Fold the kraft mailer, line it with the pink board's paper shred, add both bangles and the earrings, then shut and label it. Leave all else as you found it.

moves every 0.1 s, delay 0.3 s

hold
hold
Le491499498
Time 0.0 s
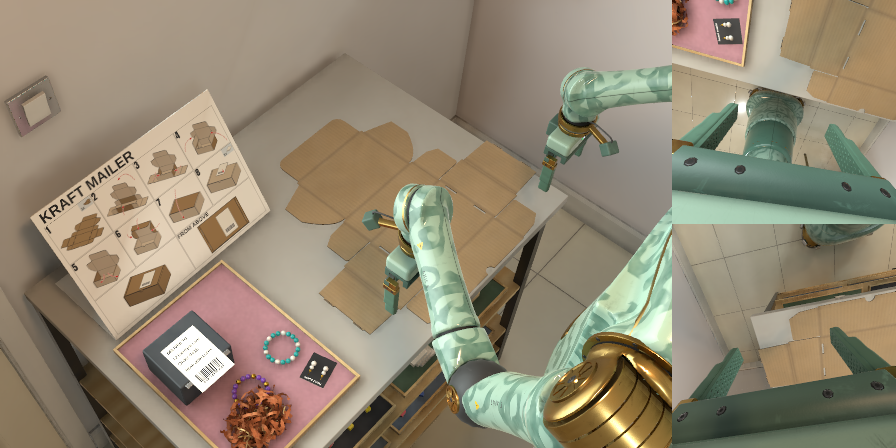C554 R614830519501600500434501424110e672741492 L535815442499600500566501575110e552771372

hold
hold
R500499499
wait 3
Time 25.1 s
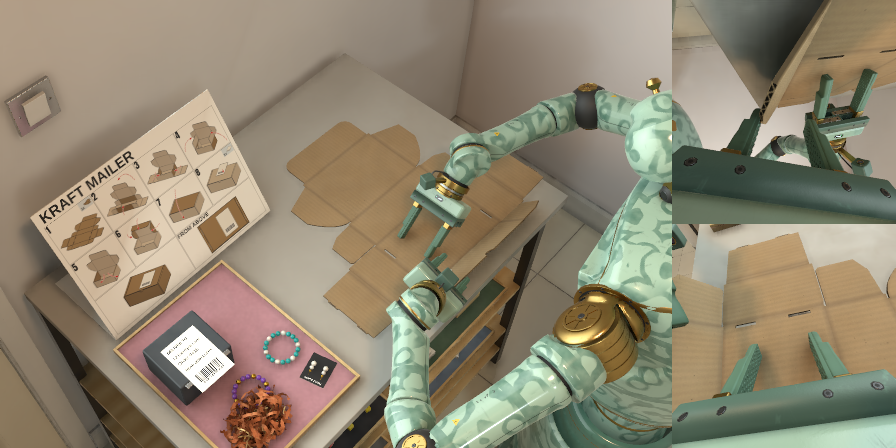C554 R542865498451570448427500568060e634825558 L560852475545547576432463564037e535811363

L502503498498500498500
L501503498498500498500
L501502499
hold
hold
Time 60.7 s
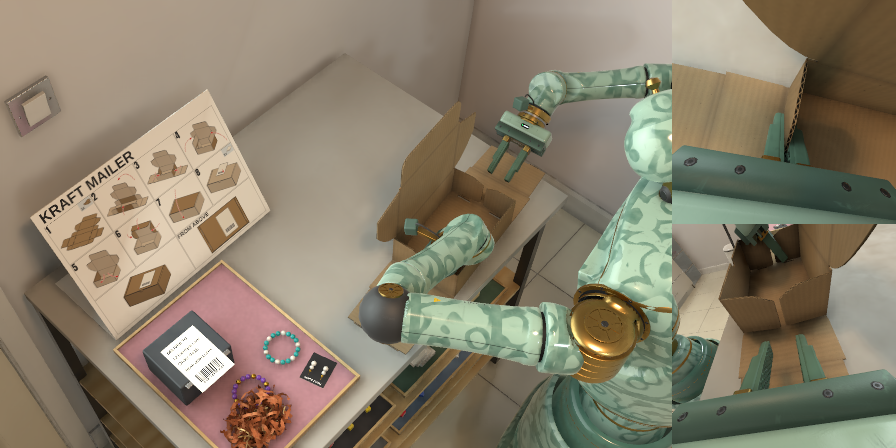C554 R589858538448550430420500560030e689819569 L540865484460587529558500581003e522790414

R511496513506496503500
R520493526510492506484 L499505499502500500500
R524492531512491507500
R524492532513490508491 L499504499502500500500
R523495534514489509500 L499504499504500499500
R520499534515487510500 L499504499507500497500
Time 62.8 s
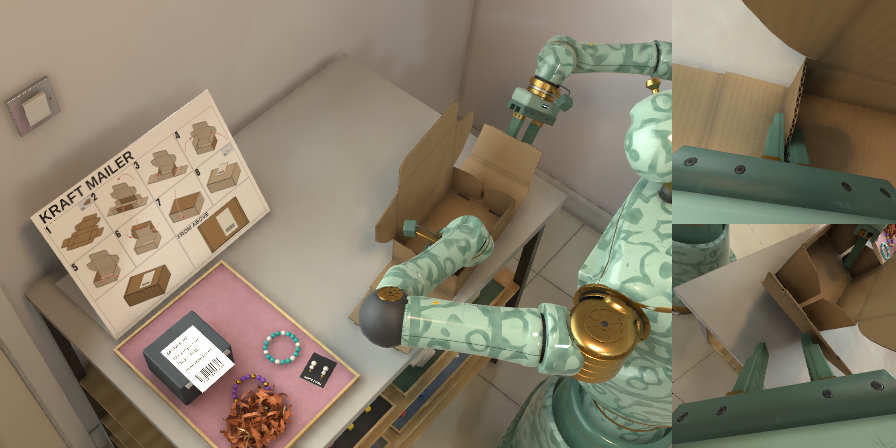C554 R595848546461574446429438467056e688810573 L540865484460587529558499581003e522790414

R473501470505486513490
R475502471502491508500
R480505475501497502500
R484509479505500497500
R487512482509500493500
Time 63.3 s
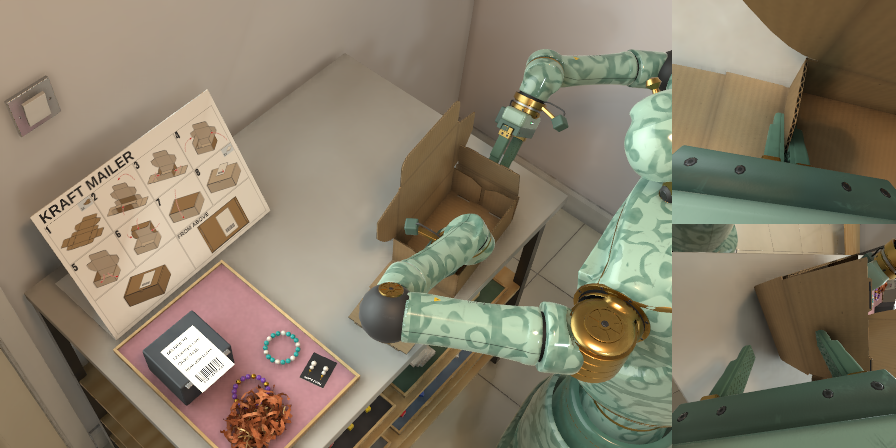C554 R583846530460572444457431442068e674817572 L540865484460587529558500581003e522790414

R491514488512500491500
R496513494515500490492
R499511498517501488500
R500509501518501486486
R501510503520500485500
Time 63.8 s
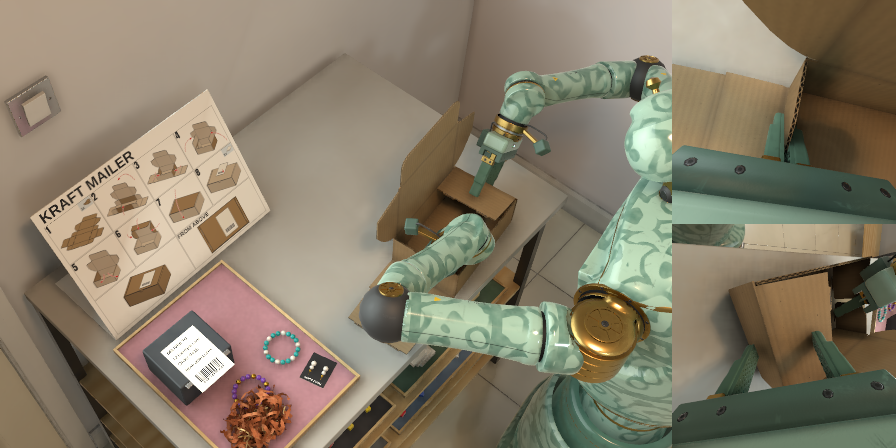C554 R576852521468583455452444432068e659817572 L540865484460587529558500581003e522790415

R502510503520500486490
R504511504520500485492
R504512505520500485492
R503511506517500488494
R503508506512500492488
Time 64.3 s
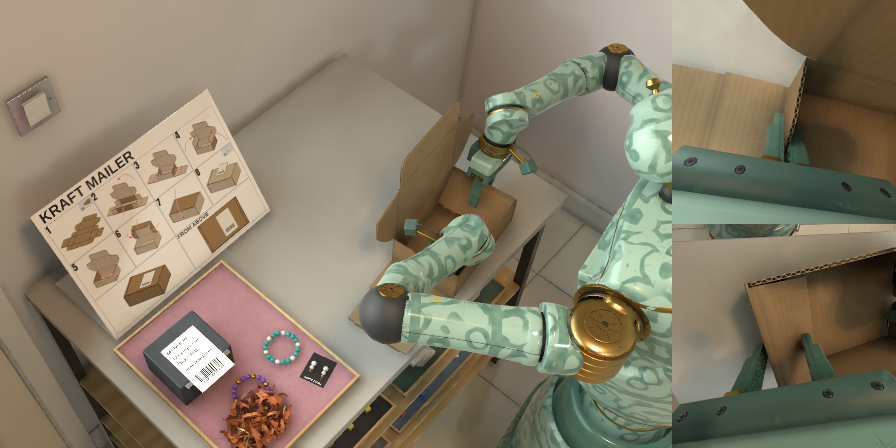C554 R577857522491599488442485420041e639806569 L540865484460587529558500581003e522790414

R503504504507500495500
R502504503502500498490
R502504503499500500490
R502503503497500502490
R502503502496500502490
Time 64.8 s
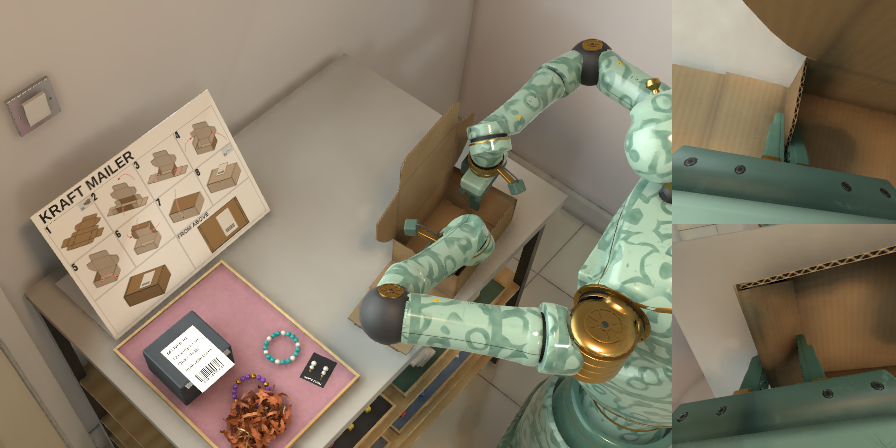C554 R578860524506599509442511419030e631801566 L540865484460587529558500581003e522790415

R502503502496500503490
R502503502498500501490
hold
hold
hold
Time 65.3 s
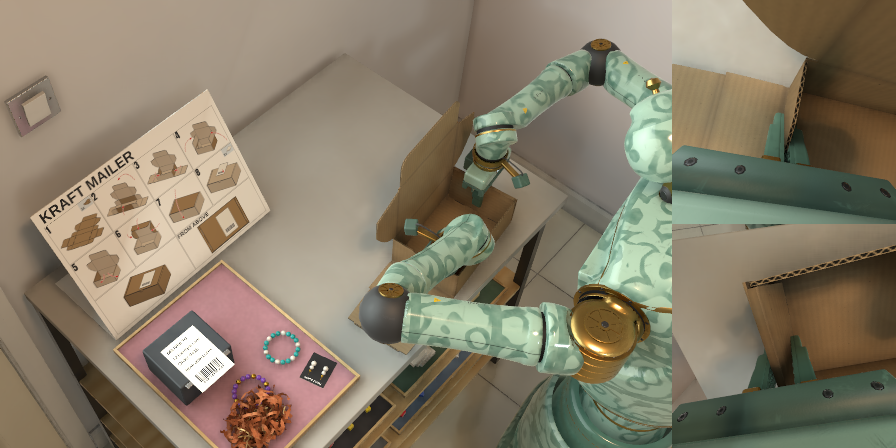C554 R579860525499600499441499419016e637804568 L540865484460587529558500581003e522790414

hold
R501501501501499499490
R501499501
R501499501501500499493
R499499499500500500495
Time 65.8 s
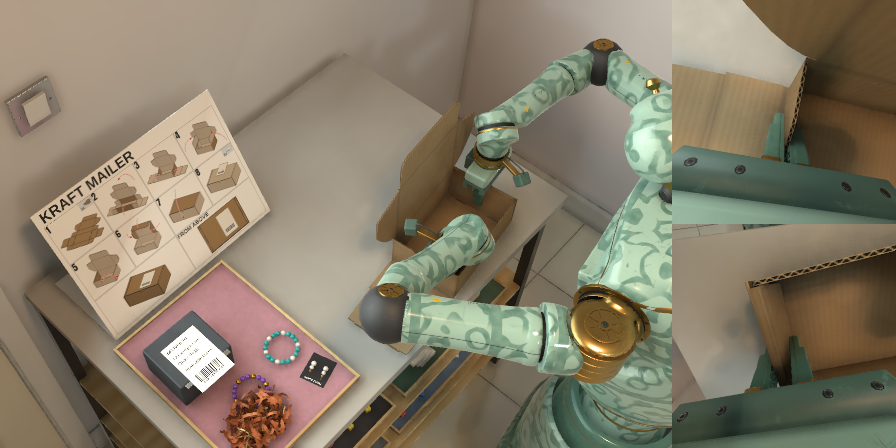C554 R579860525499600499441499419013e637804569 L540865484460587529558500581003e522790415

hold
R499500499500499500500
hold
hold
hold
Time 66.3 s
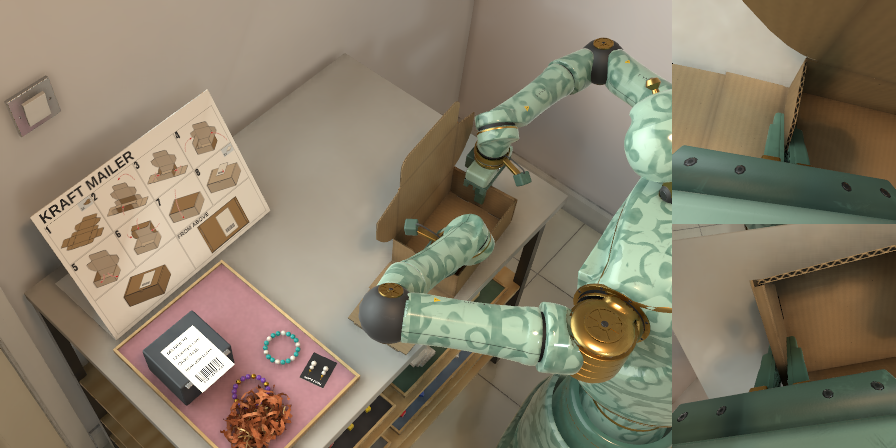C554 R579860525500600500441500419009e637803568 L540865484460587529558500581003e522790414

hold
L500504500501500501519
L500502500
R500499499
L500498500501500501500
L503480498499500498500
L506460496497500494500
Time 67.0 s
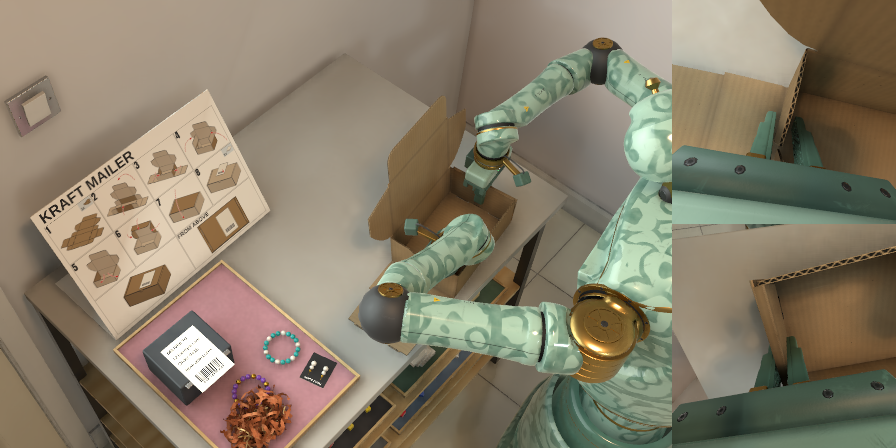C554 R579860525500600500441500419009e636803568 L540865484460587529558500581022e522790414

L507458492497497490500
L504468488499493486497
L499481485502488480497
L495491482504483476500
L494495481505482475500
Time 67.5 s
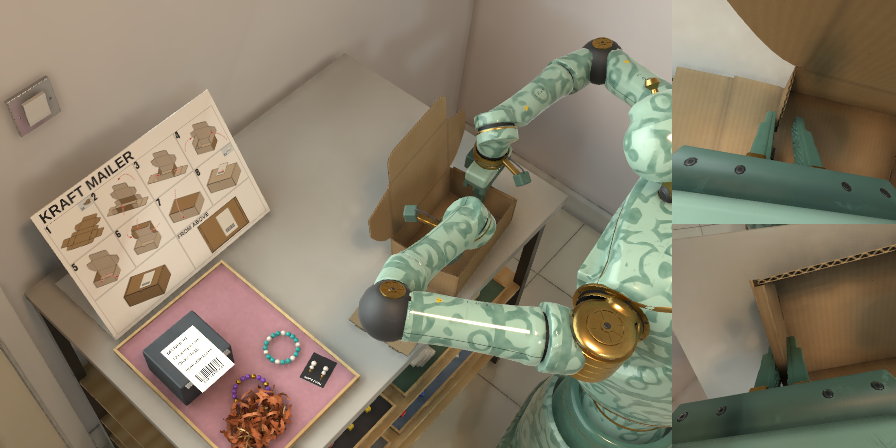C554 R579860525500600500442500419009e636803568 L542850482469592525555496583021e522781407

L494495481506482475500
L494495481506482475500
L494495482506482475496
L493494483506482475500
L493495482505482475500
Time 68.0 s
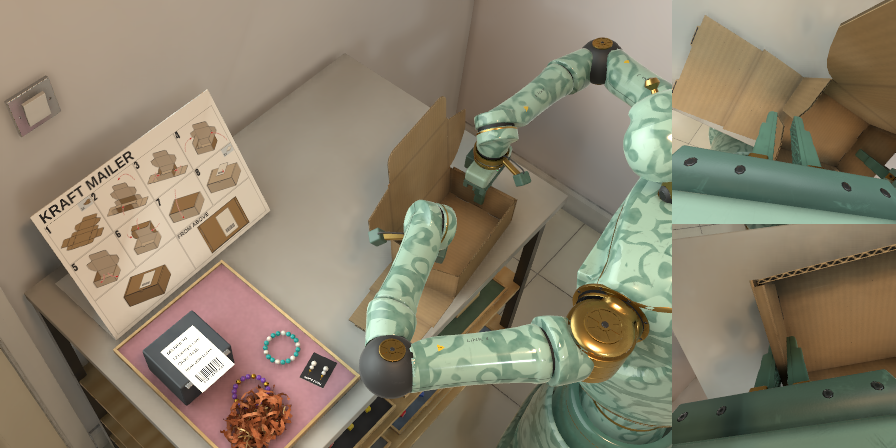C554 R579860525500600500442500419009e636803568 L539846472504596529519470594019e524788383

L491503481505482475500
R501500500499500501500 L489511481505482475497
L488516480505482475500
L487518480505482475500
R500499500499500501500 L486518480505482475500
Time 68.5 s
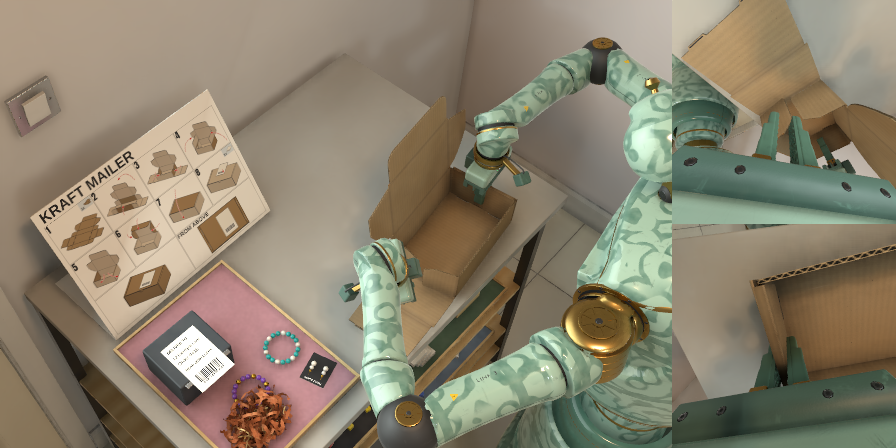C554 R579860525500600500442500419009e636803568 L535844463532584544474463589015e529794368

R500500500498500501500 L484517479504484478488
R501500501497500502500 L479510475504495494500
R501500501495500504500 L476504473505507511500
R502500501494500504500 L481511478504513518500
R502500502494501504500 L489521486503514518500
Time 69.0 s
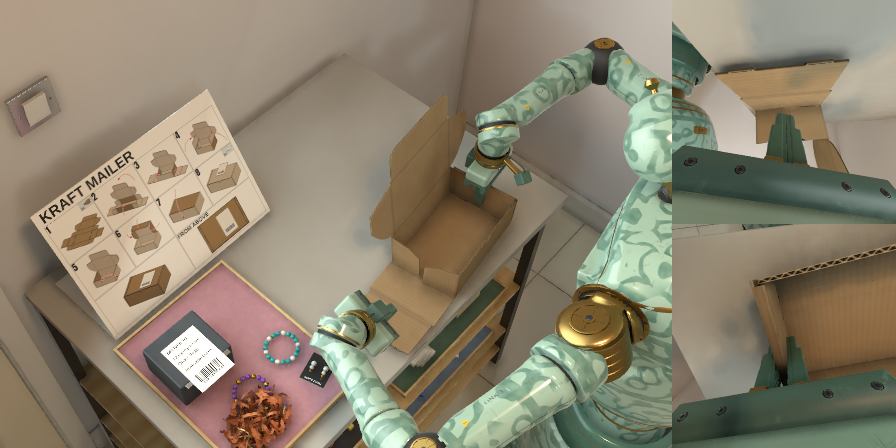C554 R579860525498600498442497419009e639804569 L526854450547559565432478570000e537799356

L498523497504513515500
R500500500499500501500 L505518506505511511500
L512509516504510510500
R500500500500500500500 L517500523503510511500
R500500499502500498500 L516485521503511512500
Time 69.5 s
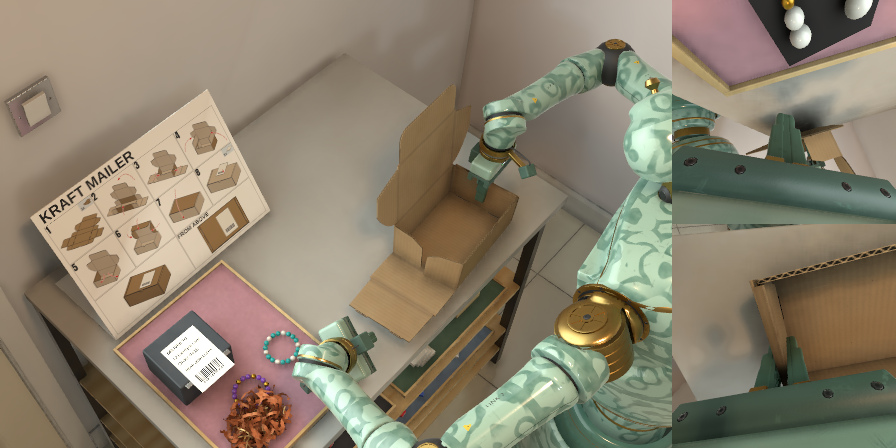C554 R580860526492599490442487420009e644806571 L519863443543567561459455579000e537801357

R500500498505500496500 L512472515503511513512e497489502
R499500497507500495500 L512468513505512513500e497487502
R499500498506500495500 L514470514506513511540
R500500499504500497500 L517476517506514511530
L519482519506515512537
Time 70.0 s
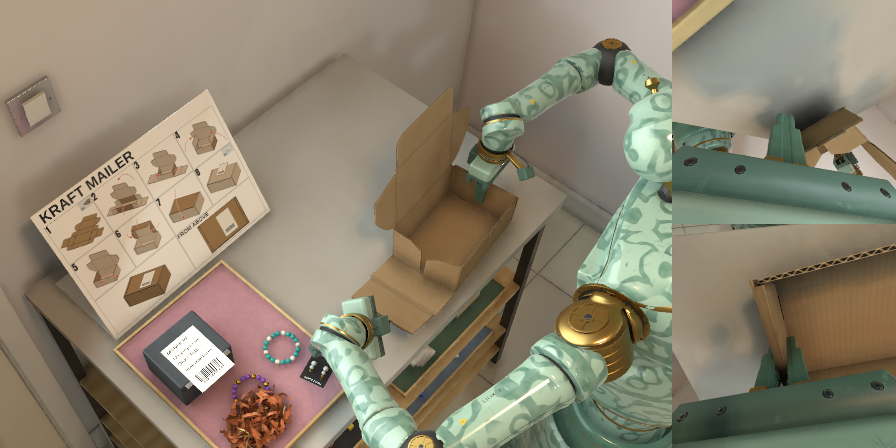C554 R579860525496600495441494419009e639804569 L526856453540572557487443581012e535798359

L519490522507516512500
L519496526509516512507
L520499532510516511500
L521501535511515509490
L520503532507509505500
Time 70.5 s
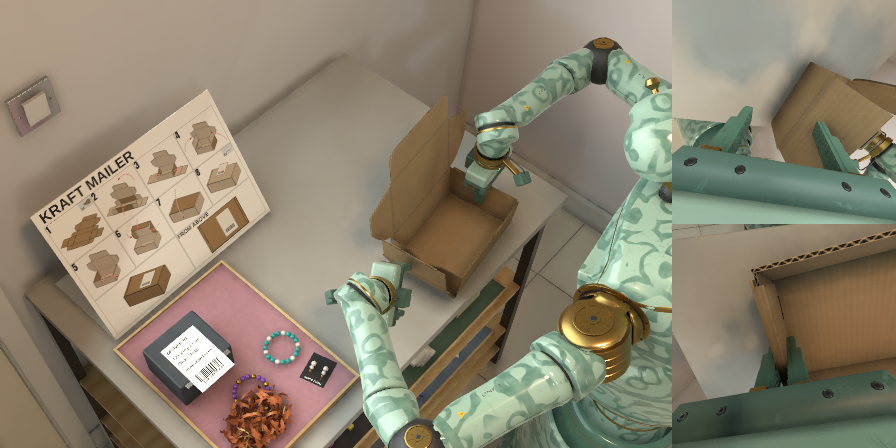C554 R579860525500600500442500419009e637803568 L536847464539574555523435572079e531798365

L518505526
L516508521496500503500
L514512518491500506500
L509513512487500509500
L504512505485499511492e491485532
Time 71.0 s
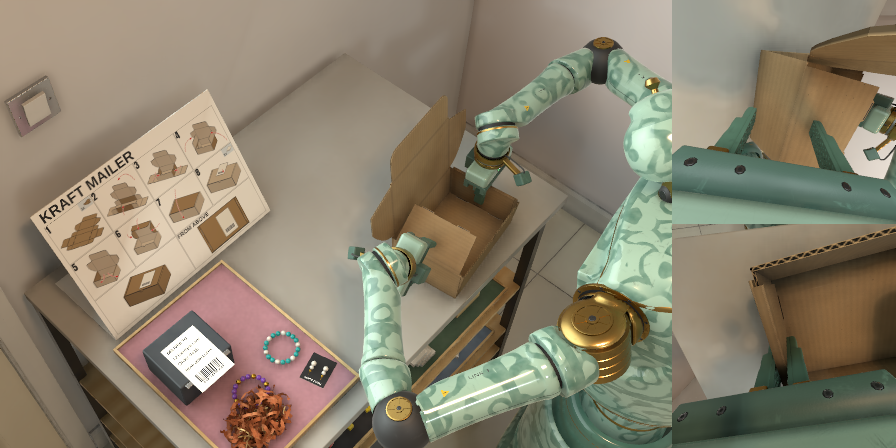C554 R579860525500600500442500419009e637803569 L546848480540573556542431559068e526802379

L501511501483499512500e492481533
L500510499482500513488e495482537
Re501504499 L499511498480500514500
L499511497480500514490
L497513495480500515500
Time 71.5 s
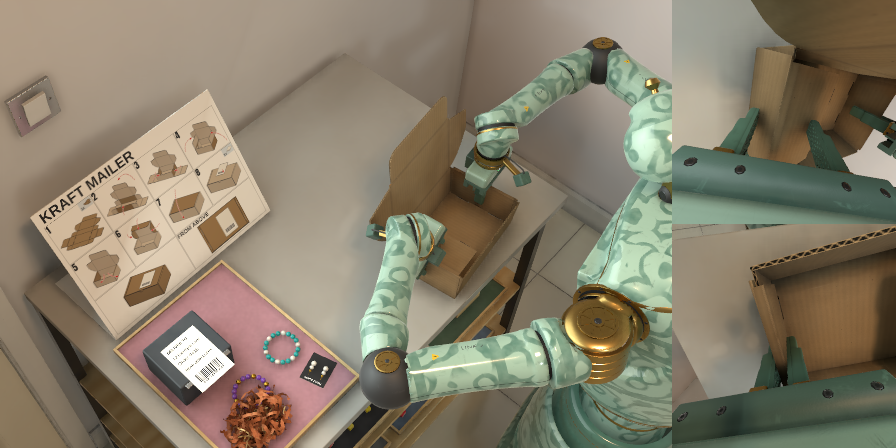C554 R579860525500600501441501419009e637803569 L549854484524591534553458574054e522794397

L497514495480500514490
L496511494483499512494
L497509496488500509490
L498506496493500505486
L500505499498500501490
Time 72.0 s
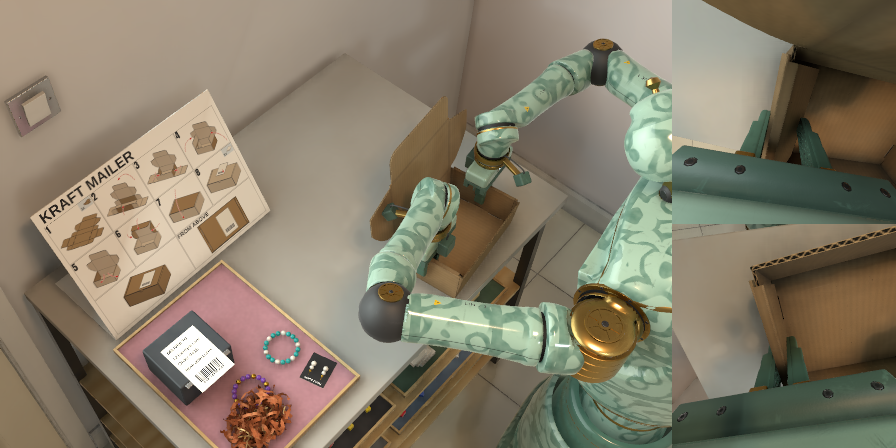C554 R579860525500600500441500419009e637804568 L547860482498600498558503581034e524785420

L500505499502500498490
L500505499504500496490
L501505499505500496490
L501505500505500496491
L501505500503500497500
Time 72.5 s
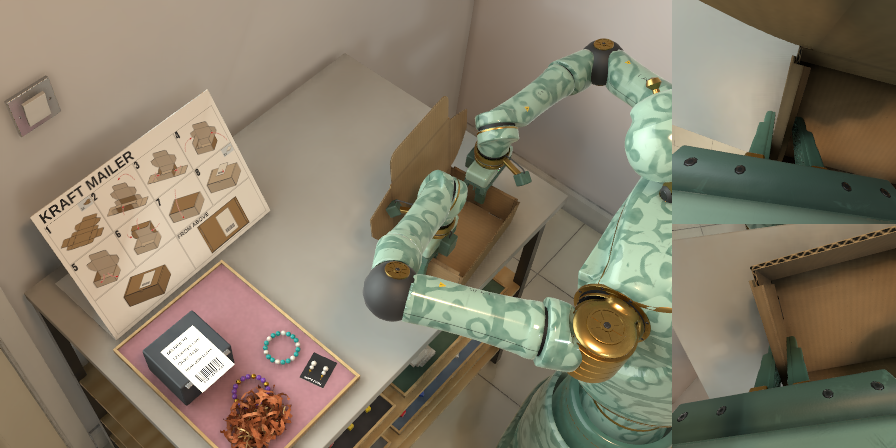C554 R580860526500600500441500419009e637804568 L546860480495600494558508581020e523785418

L501505500501500499497
L501506500500500499500
L501505501500500499497
hold
hold
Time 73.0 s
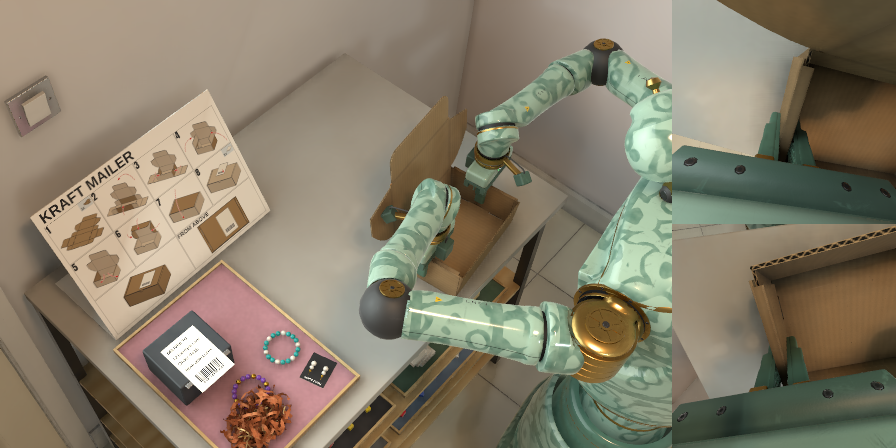C554 R580860526500600500441500419009e637804568 L546860480499600500558500581011e522786414

R498501499504500506508 L501506501504500505503
R498503500508500511510 L500507501508500511504
R499505500509500514505 L500505500509500512500
R500504502510500514500 L499501499509499513505
R501500503512500513500e502493503 L497499498509499515500
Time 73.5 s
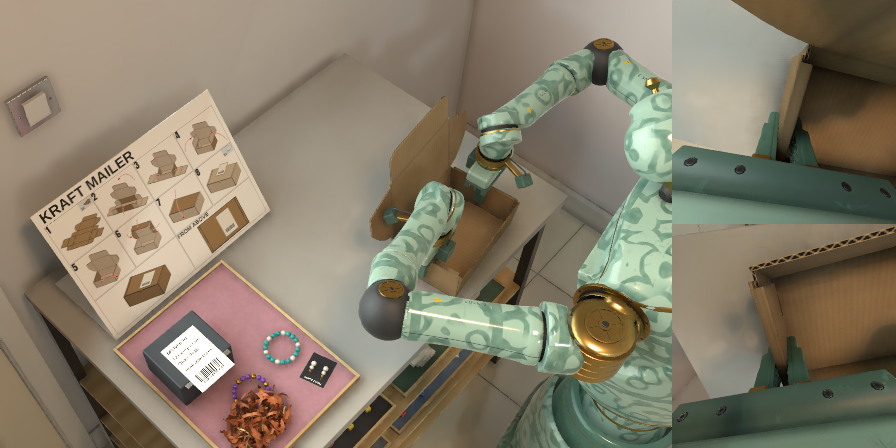C554 R579861525493600506441501419019e638804569 L546862480491599506558500581015e522787414

R501498505513501513508e496482502 L496496497508499516505
R502497507514502512500e490473500 L494496496507498517500
R502496506514502511500e481460495 L495496497507498516500
R503499505509501507500e484466494 L497499496504498510500
R503502504e494484497 L497503496500499504500
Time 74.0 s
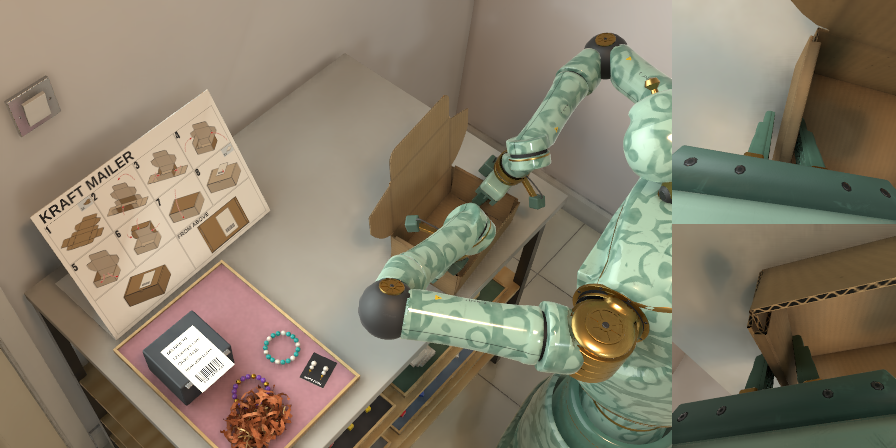C554 R579861527468591527440503420025e637798570 L544861480464591522557503582026e523785415

R503506503501501499500e497496498 L498506497
R502507502e496498498 L498507497
R502509502e496499498 L498508497
R502509503e497499499 L498509497
hold
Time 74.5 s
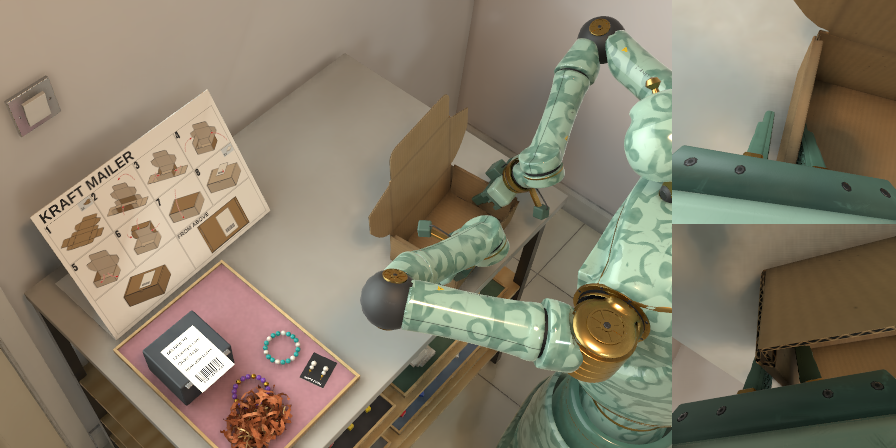C554 R579861528462586534439504421025e633788568 L544862479456586525556504583026e523785418

hold
L498507497
hold
hold
R501509503 L498510498
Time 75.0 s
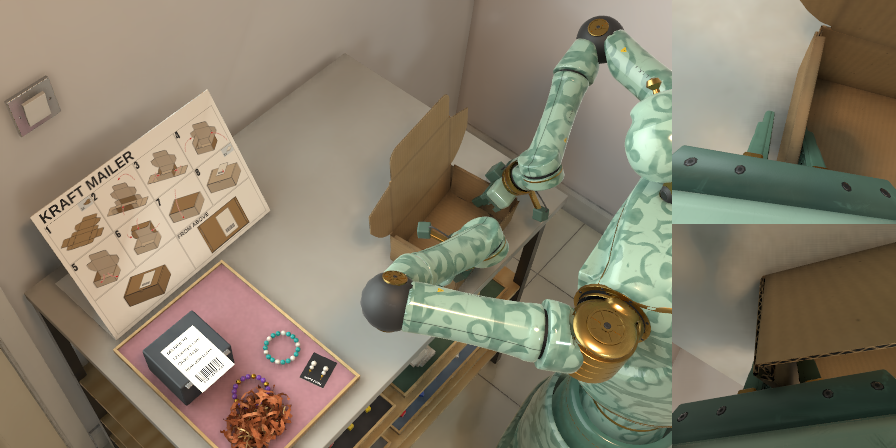C554 R579862528462586534439505421025e632788568 L544863479457587525556504583026e523785417

R501512502e495501497 L498513498
R501512502e494500497 L498513498
R501511503
hold
hold
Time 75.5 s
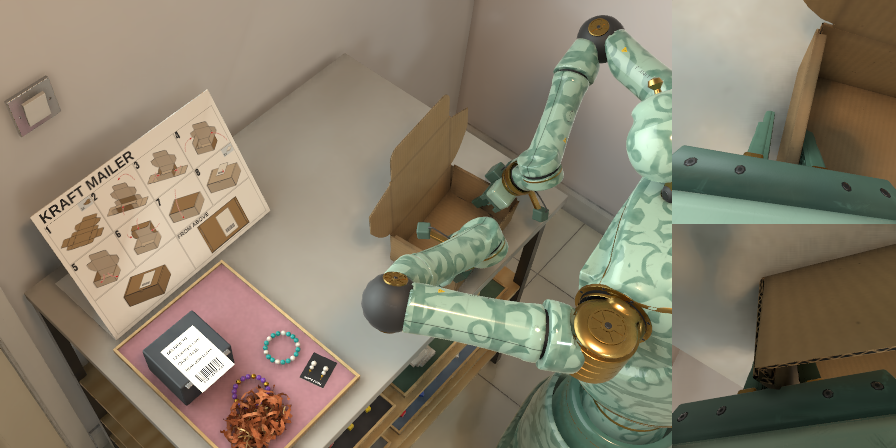C554 R579863527463587533439504421024e632787567 L544863479458587525556504583025e523786417

hold
R500512503 L497512499
R500513503
R500513504e493503496 L497513499
hold
hold
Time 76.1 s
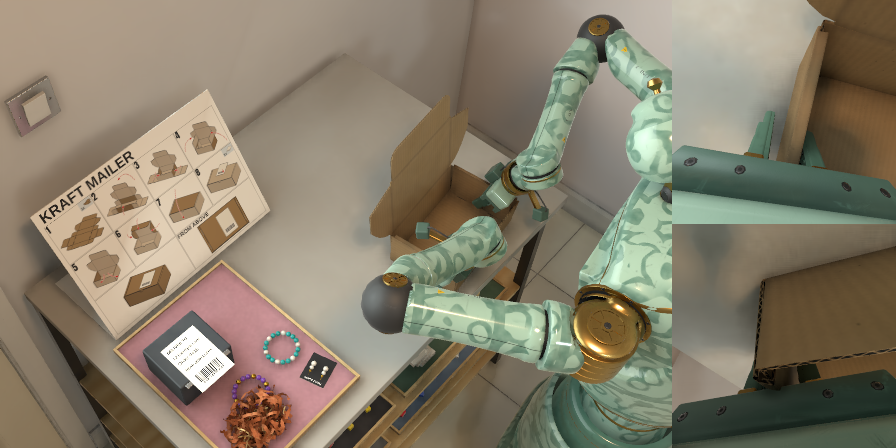C554 R579863527464587532439504421024e632787567 L544864479459588524556504583025e523786417

L496512499
hold
R499513504 L496512499
R498514503 L497514500
R498515502 L497515501
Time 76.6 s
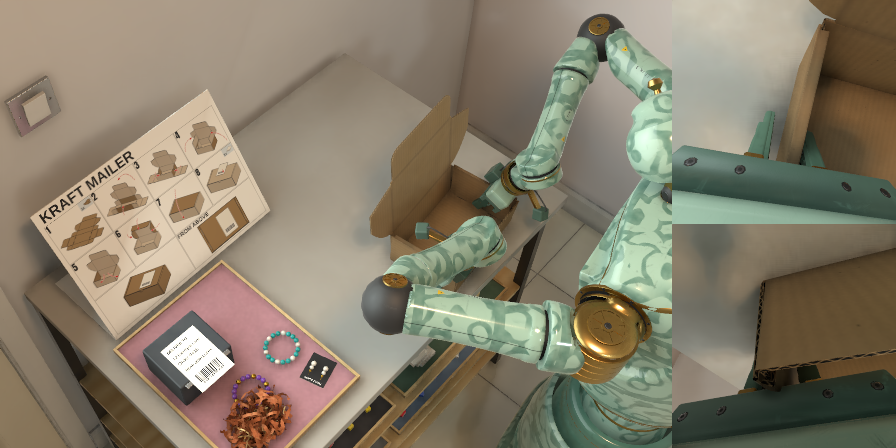C554 R580864527464588532439504420024e632786567 L544864479459588524556504583025e523786417

hold
R498515503
hold
hold
hold
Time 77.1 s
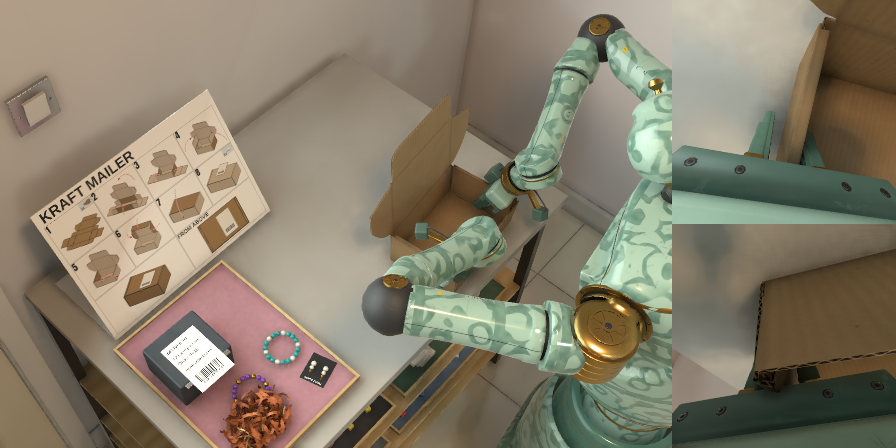C554 R580864527465588531440504420024e632787567 L545864479460588524556503583025e523787417

R498506501 L497510500
R498499500 L496506500
R498498499 L496505500
hold
hold
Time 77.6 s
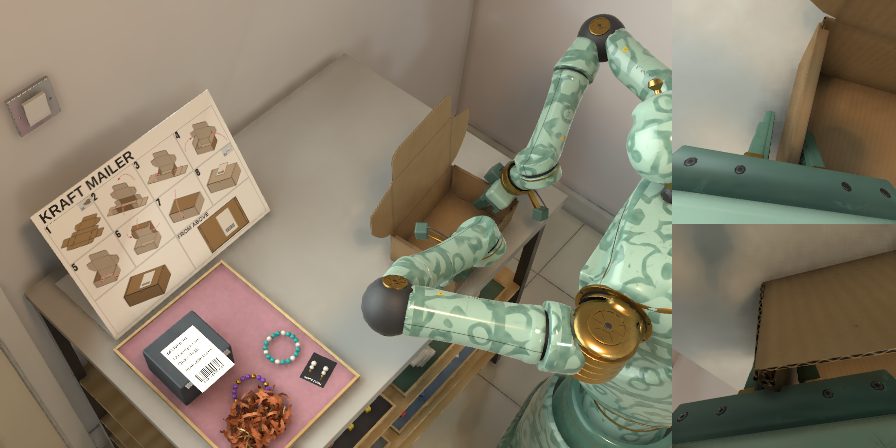C554 R580863527465588531440504420024e631786567 L545864479460589524557503582025e523786417

hold
R499500502505503500503 L498507500
R498498504508505499506
R498498504510505499500
R498498505509505499500
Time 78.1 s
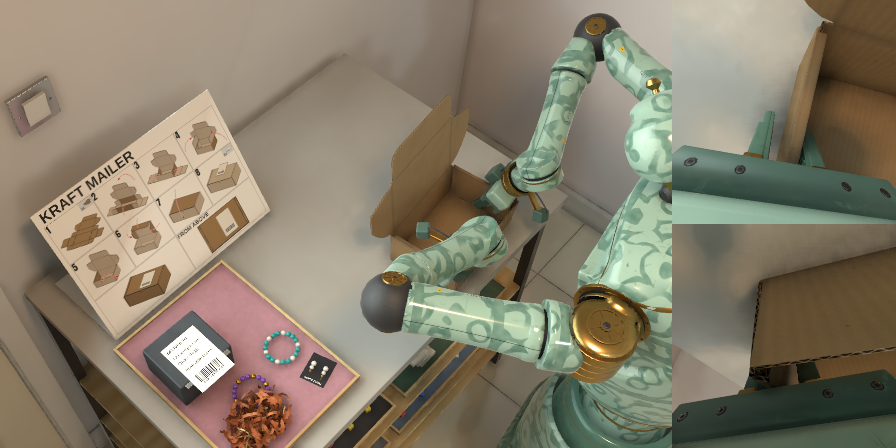C554 R579863527464587534439506421025e629784565 L544863479458588524556504582025e523786417

R499502504506503499500
R500507503
R501509502
R501512502
R501513502
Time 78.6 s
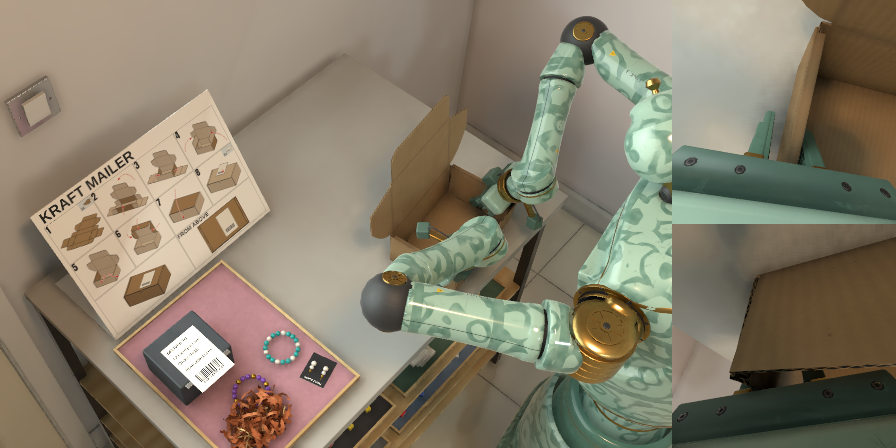C554 R579861528468582548434517427031e621782560 L544863479458587524556505583025e523786418

R501515502
hold
hold
hold
R500515503
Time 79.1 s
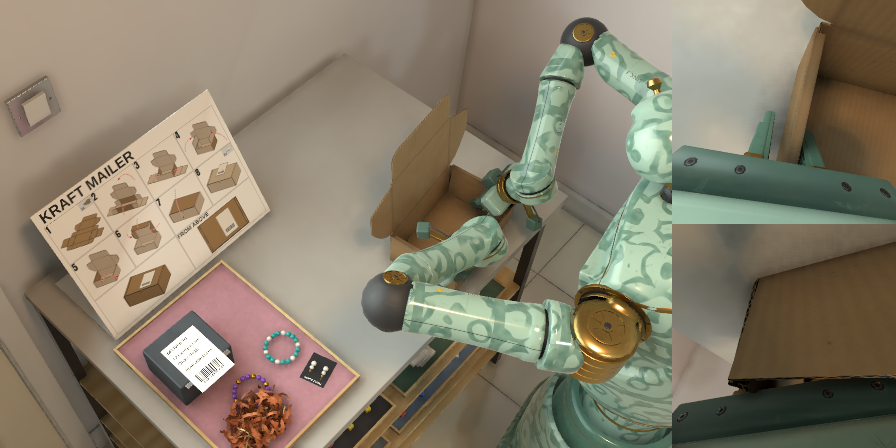C554 R579863528469583546434516426031e622783561 L544863479458587524556504583025e523786418

R499516502
R499516502
R499501501500500500500 L499501501500500500500
hold
hold
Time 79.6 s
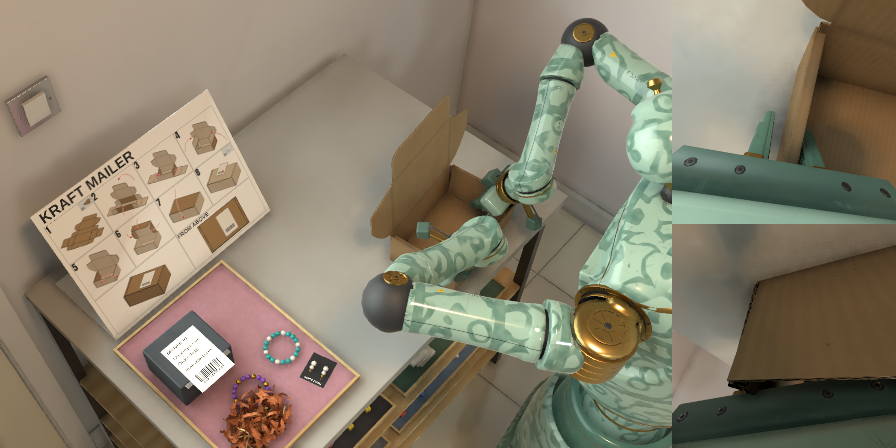C554 R579863528471584545434516426031e622783561 L544863479458587524556504583025e523786418

hold
hold
R499500500499498504497
R499498499496496507500
R501498501497497505500 L499502498
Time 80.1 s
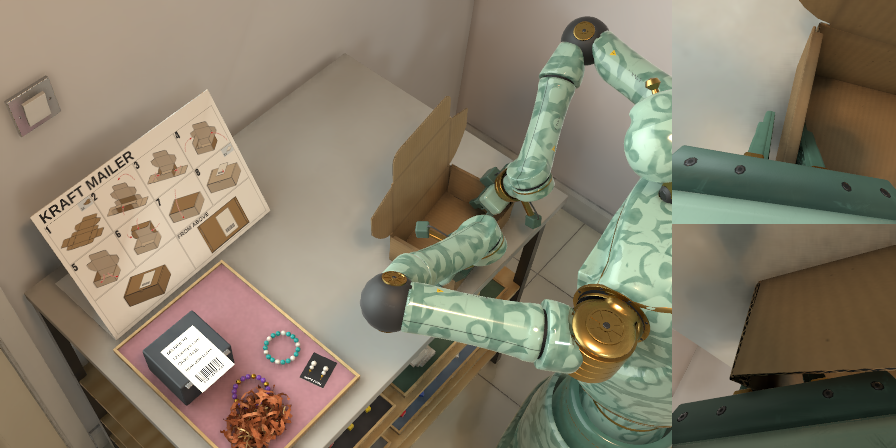C554 R579863528471585544435516426030e623783561 L544863480458588524556504583025e523786417

R503499503 L498502497
R502499504 L497502496
R503500505 L496502495
hold
R503501503501500500500
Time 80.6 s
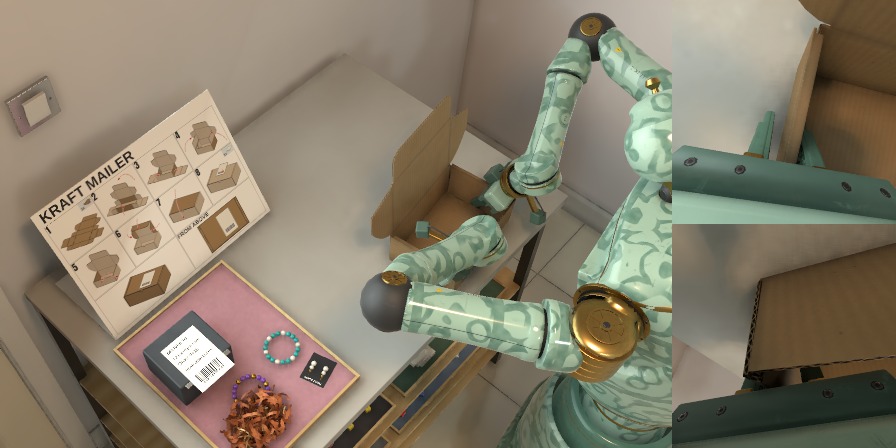C554 R579862528464585539437509423029e627783564 L544863479458588524556504583025e523785417

hold
hold
R502500503 L497503496
R503500504
R503500504 L497503495
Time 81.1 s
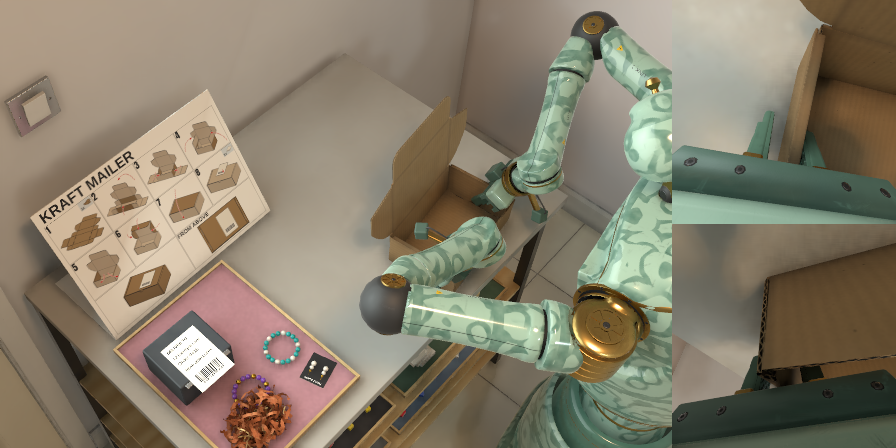C554 R579862529463584539438509422029e628783565 L543863479458587525556503582026e523785416

L497503496
hold
hold
R503504503
R503507503 L497504496
R502510503 L497506496
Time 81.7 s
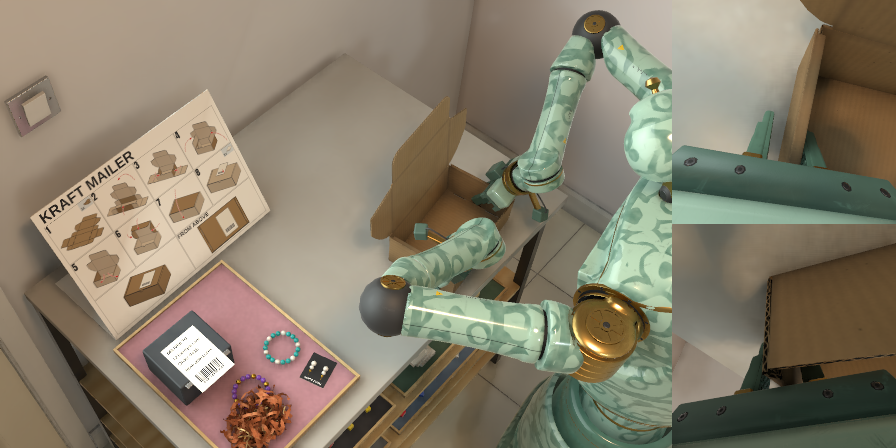C554 R579861529463584538438508422029e629783565 L543863479459588525557503582027e523785415

R502512503 L498507497
R502514503e494503496 L498508497
R502515502e492502495 L498509498
hold
L498508498
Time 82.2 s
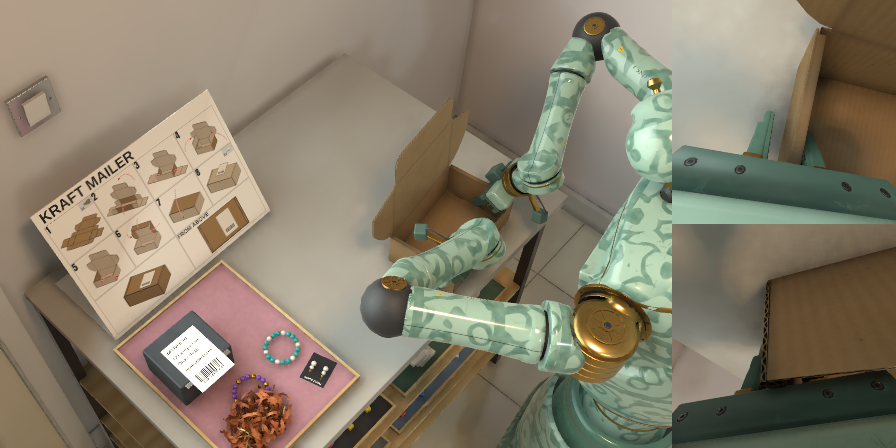C554 R579863528463585538438508422028e628783565 L543863479459587526557503582026e523786415

hold
hold
R500512504 L498511498
L498513498
hold
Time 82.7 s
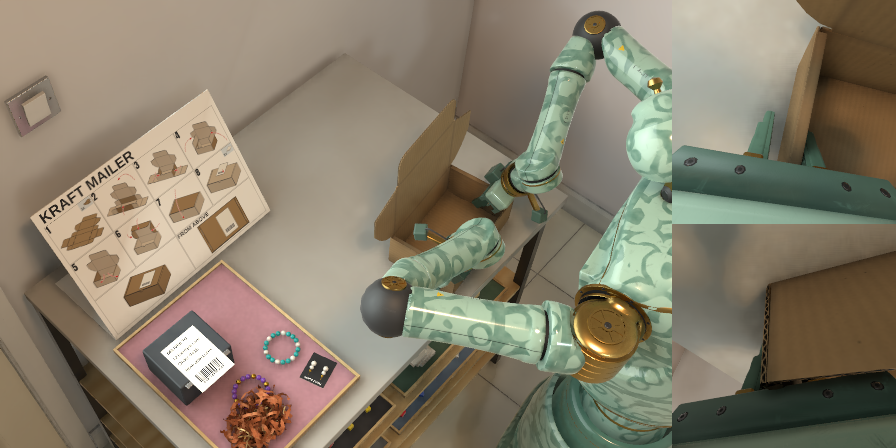C554 R580863528465586536438507422028e628783565 L544863479459588525557503582025e523786415

L497513498
hold
hold
R499511503504501502497 L497510499499499504505
R498504501502500502500 L498501501499499506500
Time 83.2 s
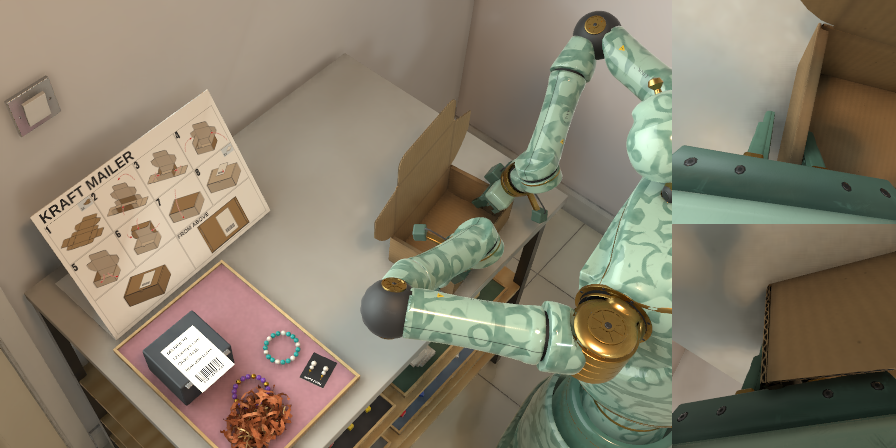C554 R580863528465587536438508422028e629783565 L544864479461589524557502582025e523786415

R495497499500499503495 L501489503500498507500
R490495501498498502500 L510473499
R488497503495498501500 L517460491500499504504
R493498502496498501500 L515461483499499501500
R498499501499499501493 L508468477498498497513
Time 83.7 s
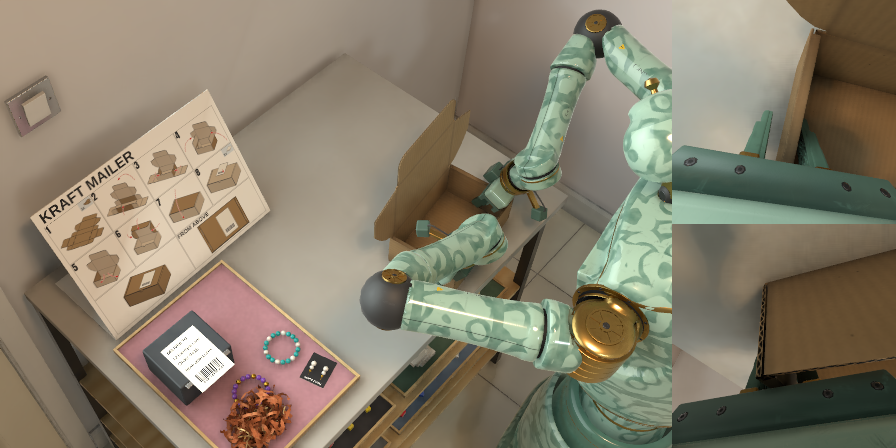C554 R578863528464588531440504420022e631783566 L546858479457587523555505583030e523782419

R499500500 L494478467497496492500
R499500499500500500494 L482487458496495489512
L477491453495494488500
R500500500500500500495 L478492454494494488513
R501500500500501500495 L478491454494494487500
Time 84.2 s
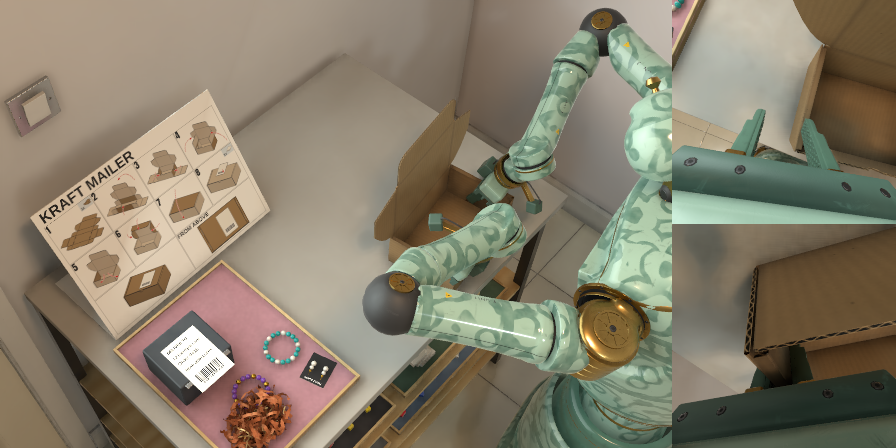C554 R575862528463589527442500419009e633783568 L546843464463591518552504586059e523772400

R500500502500501500495 L477491454495494487512
R496500510 L477491454495494488500
R492500519 L478491454494494488512
R491501523 L478490455494494487500
R490500524 L480491458495494488500
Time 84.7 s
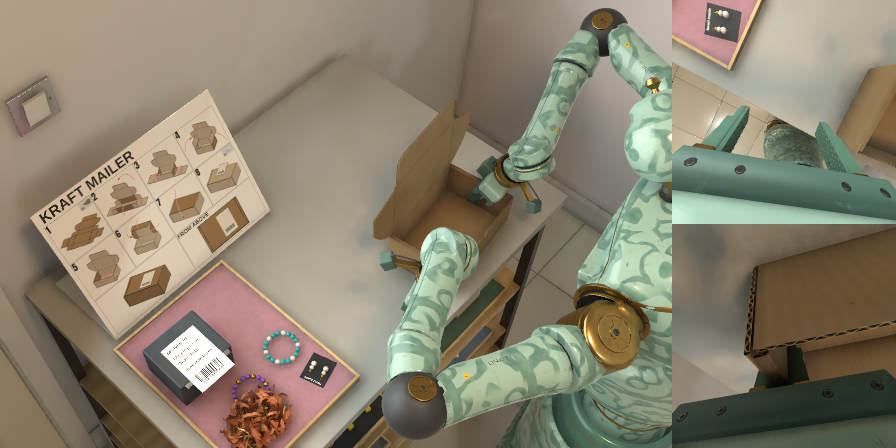C554 R575862530462589527441500419009e634783568 L534838439484598507543501590084e532776364

R490500523501500500500 L488495473497496492500
R490500524 L496498490
R490500524
R491500523
R495500514
